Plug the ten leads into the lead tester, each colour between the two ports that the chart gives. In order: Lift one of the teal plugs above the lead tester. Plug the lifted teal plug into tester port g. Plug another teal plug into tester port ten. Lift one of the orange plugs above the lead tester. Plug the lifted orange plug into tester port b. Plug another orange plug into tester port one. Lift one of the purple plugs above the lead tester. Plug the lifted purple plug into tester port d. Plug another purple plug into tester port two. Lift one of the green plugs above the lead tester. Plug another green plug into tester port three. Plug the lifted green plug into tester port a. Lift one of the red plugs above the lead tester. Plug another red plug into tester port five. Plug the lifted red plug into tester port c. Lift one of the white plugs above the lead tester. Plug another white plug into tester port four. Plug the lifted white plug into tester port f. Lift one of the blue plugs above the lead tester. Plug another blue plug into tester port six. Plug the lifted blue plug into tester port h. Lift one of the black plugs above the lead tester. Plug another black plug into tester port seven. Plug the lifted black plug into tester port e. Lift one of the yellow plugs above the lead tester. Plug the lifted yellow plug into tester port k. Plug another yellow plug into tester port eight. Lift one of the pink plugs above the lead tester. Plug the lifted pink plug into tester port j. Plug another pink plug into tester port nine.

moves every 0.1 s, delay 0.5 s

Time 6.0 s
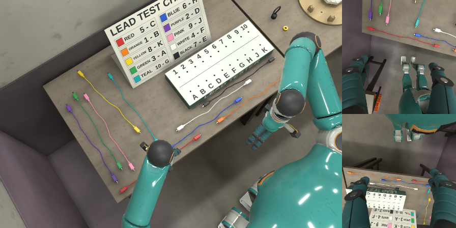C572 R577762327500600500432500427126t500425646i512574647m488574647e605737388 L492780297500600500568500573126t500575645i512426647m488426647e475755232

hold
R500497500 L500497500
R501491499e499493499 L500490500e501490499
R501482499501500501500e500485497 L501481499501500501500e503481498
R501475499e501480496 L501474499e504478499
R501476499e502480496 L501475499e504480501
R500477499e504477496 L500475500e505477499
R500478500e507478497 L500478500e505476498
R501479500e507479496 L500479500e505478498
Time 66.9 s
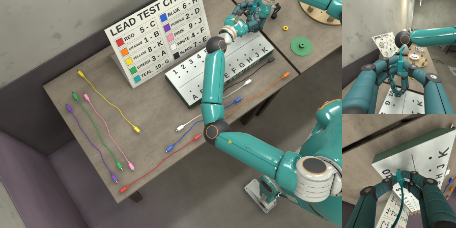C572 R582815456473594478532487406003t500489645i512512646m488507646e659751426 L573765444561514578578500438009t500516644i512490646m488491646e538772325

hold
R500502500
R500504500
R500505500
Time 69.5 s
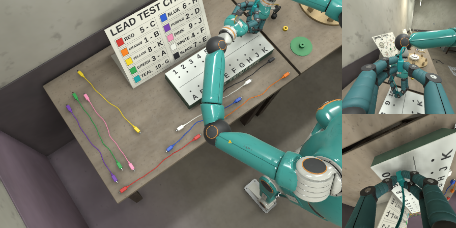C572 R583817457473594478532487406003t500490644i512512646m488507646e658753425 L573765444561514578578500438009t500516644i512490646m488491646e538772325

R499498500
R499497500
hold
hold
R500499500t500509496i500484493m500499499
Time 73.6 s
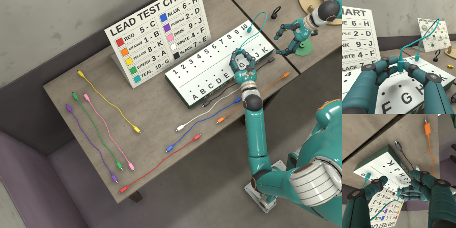C572 R608801428451587493514500401049t500467645i512533647m488533646e711740434 L568809421482508598598504518008t500516644i512490646m488491646e590823291

hold
hold
L501501500
L501502500
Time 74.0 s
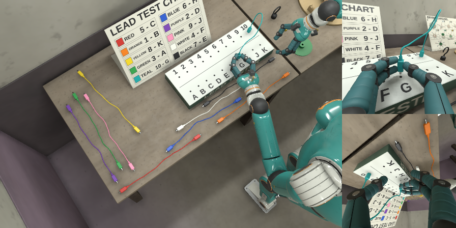C572 R608801428451587493514500401049t500467645i512533647m488533646e711740434 L569814418472507596596504527008t500516644i512490646m488491646e603824291

L501503500
L501503500
L501503500
L501503500
L500503500
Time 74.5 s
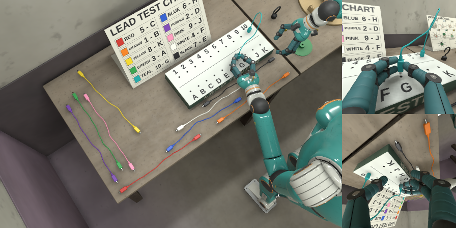C572 R608802428451587493514500401049t500467645i512533647m488533646e711740434 L569814419471507596596504528008t500516644i512490646m488491646e605823292

L500504500
L500504500
L501504500
L500505500
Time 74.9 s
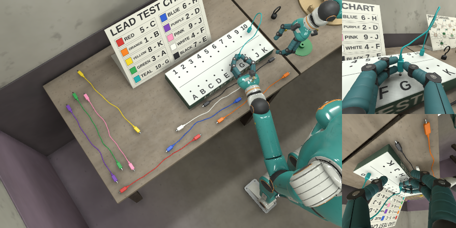C572 R608802428451587493514500401049t500467645i512533647m488533646e711740434 L569815419471507596596504528008t500516644i512490646m488491646e605823292

L500505500
L500506500
L500506500
L500506500
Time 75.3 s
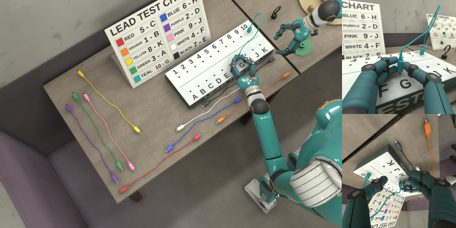C572 R608801428451587493514500401049t500467645i512533647m488533646e711740434 L569817419471507596596504528008t500516644i512490646m488491646e605823291

hold
R499500500
hold
hold
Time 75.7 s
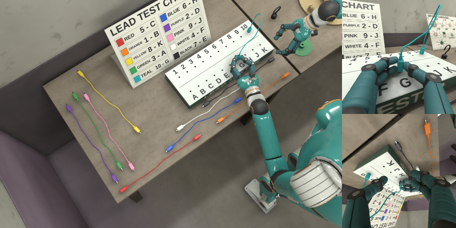C572 R608802428451587493514500401049t500467645i512533647m488533646e711740434 L569817419471506596596504528008t500516644i512490646m488491646e606823291

Li500512494
hold
L500507500
L500508500
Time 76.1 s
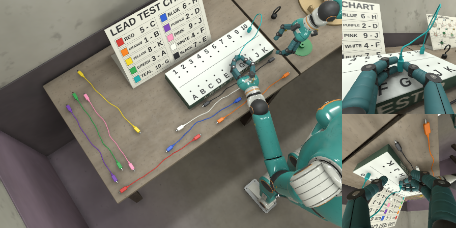C572 R608802427451587493514500401049t500467645i512533647m488533646e710740434 L569818419471506596596504528008t500516644i512490646m488491646e606823291

L500508500
L500509500
L499509501
hold
L500507500
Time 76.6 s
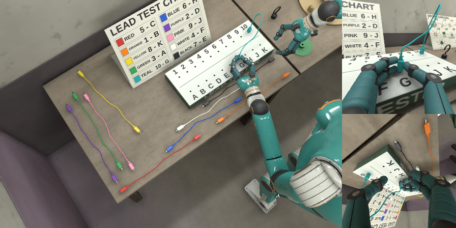C572 R608802427451587493514500401049t500467645i512533647m488533646e710740434 L569818419471506596596504528008t500516644i512490646m488491646e606823291

hold
hold
L500505500
L500503500
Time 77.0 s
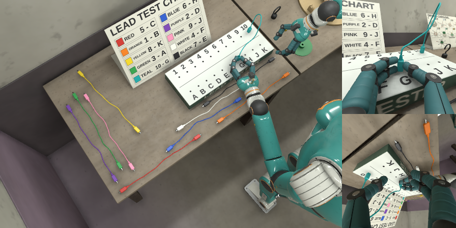C572 R608802427451587493514500401049t500467645i512533647m488533646e710740434 L569819419471506596596504528008t500516644i512491646m488491646e606823291

L500501500
L500499501
L500497500
L500496500
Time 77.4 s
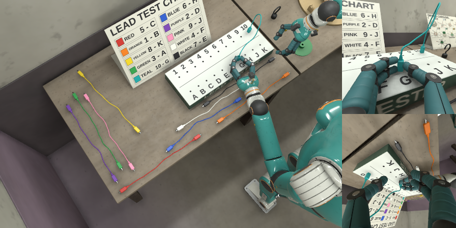C572 R608802427451587493514500401049t500467645i512533647m488533646e710740434 L569819418471506596596504528008t500516644i512490646m488491646e606823291

Lt500489495i500510495m500509496
Lt500487495i500511495m500510496
hold
hold
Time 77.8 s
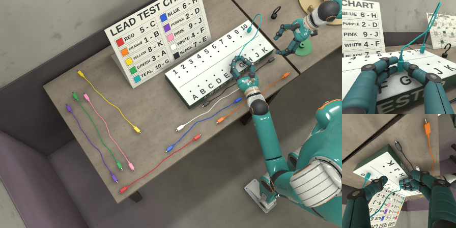C572 R608802427451587493514500401049t500467645i512533647m488533646e710740434 L569819418471507596596504528008t500516645i512491646m488491646e606824291

R503500500500501500500 L501499500t500493498i500506498m500505498
R507499500500502500500t500501500i500499500 L501502500t500500499i500501500m500499500
R513497501500504500500t500500501m500499500 Lt500501500i500498500m500498500
R518495502500506499500m500499500 L501502499t500503500i500497500m500497500
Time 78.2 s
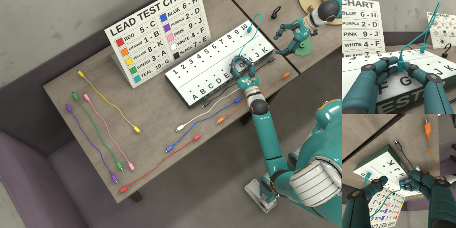C572 R608801428451587493514500401049t500467645i512533647m488533646e710740434 L569818418471508595596504528009t500516645i512491645m488491646e606824291

R523494502500507498500t500504500i500497500m500497500 L502501496499501500500t500503500i500496500m500497500
R525494503500508498500t500502500i500498500m500498500 L503499491t500507500i500491500m500489500
R525493503500509498500t500504499i500497500m500498500 L505496483497502501500t500505500m500491500
R525492503500509498500t500501500i500499500m500500501 L508492478496503502500t500502500i500493500e489502478
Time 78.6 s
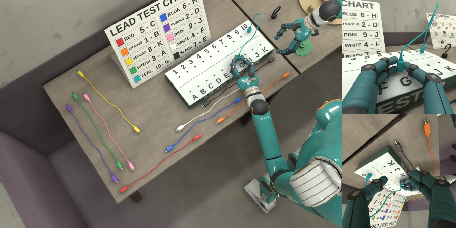C572 R609801428451587494513500401049t500467645i512533647m488533646e712739434 L569818419471507596596504528010t500517645i512490646m488490646e606823291

R525492504500508499500m500499500 L510489478493505504500
R525492505499508499500 L510488481490507505500
R525492504499508498500i500499500m500498500 L509489485488509506500
R524492503500508498500m500499500 L508490489487510506500t500500501
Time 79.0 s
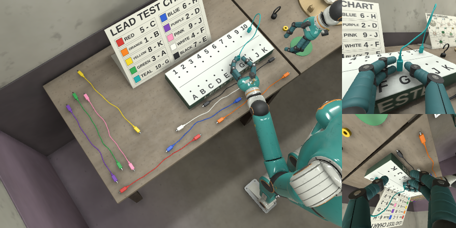C572 R618798429452588499503500400045t500469646i512531647m488531646e720736431 L570818417472507596596505527019t500521645i512485646m488485646e605824289

R521494502500507498500t500504499i500497499m500497499 L509490490487510507500
R517496502500506499500t500501500i500499500m500499500 L509490491486510507500
R512497502500504499500 L510492492486510507500
R507498501500502499500 L510493493486511507500
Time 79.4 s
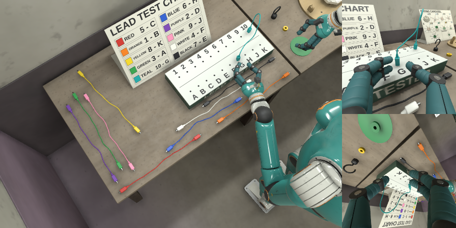C572 R628795431453588504491500400043t500470646i512530647m488530647e730730427 L574814409477514596597510521028t500523645i512479646m488479647e598824280

R503499501 L511496493486511507500
L513498494485510507500
L515501494485510507500
L516502495486511507500e480487525
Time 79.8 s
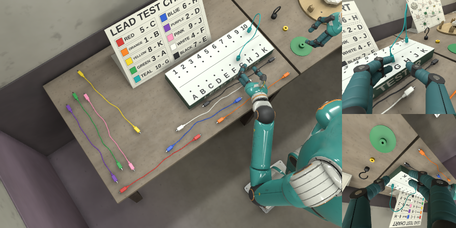C572 R638792432456589510479500402039t500472645i512528646m488528646e737726422 L578809403490534594597524502028t500523646i512478646m488478647e582822281

L517504495486511507500
L516504495486510507500
L517504495485510507500
L517504495485510507500
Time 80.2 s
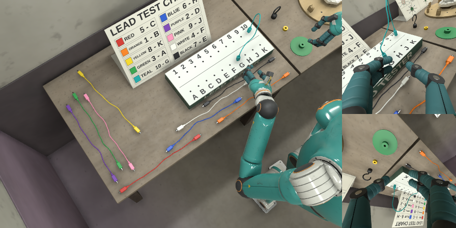C572 R640791433457590510477500403040t500471646i512528647m488528647e739725421 L584808400499552585593532481028t500523646i512478646m488478647e571818289

L517504495486510507500
L518504496486511507500
L517505496486511507500
L516505496486510507500e497482530
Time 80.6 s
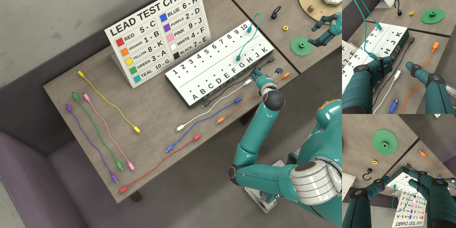C572 R640791433457590510477500403040t500471646i512528647m488528647e739725421 L591810397505569572585535460028t500523646i512478646m488478647e564813299

L514505496485510507500e489474531
L512506497485510508500e486469531
L509506498486510507500e487467529
L507507499486510507500e489467528
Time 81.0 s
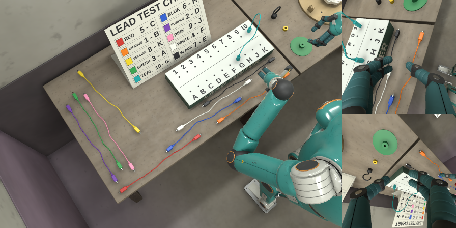C572 R640791433457590510477500403040t500471646i512528647m488528647e739725421 L599812395507584554573533440028t500523646i512478646m488478647e562807312

L504508501486511507500e492466527
L502508502486510506500e496467525
L501507501488508505500e498471520
L501506500491507504500e500477516
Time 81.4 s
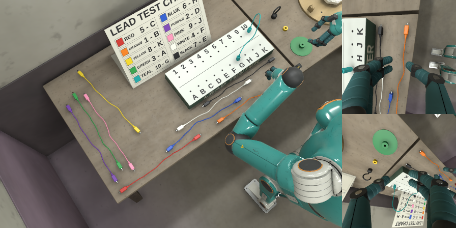C572 R640791433457590511477501403040t500471646i512528647m488528647e739725421 L604814393505593537561526425028t500523646i512478646m488478647e559797325

L500504501494505503500e500484511
L500502501496503502500e500489507
Le500494503
hold
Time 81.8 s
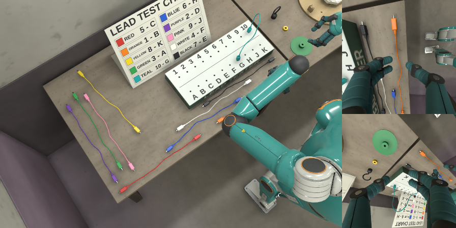C572 R640791433457590510477500403040t500471646i512528647m488528647e739725421 L607818392497599513545513411028t500523646i512478646m488478647e555783337

hold
hold
B501503503
B502508508
